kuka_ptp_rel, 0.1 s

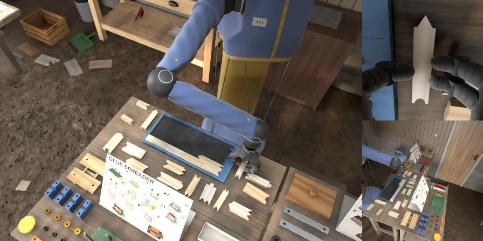R joints 85 29 -110 106 -70 -11 103, 668 -94 19, 0 -1 -100, 46 89 -1, 20, tips 0 -22 158, 15 20 160, -15 20 160. Torso joints 786. Base. Camera 1330 -368 1326, -58 -3 -81, -4 100 -1

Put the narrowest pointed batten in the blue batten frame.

GRIP(5.1)
SET_index({index_x 0.0, index_y -1.3, index_z -0.1})
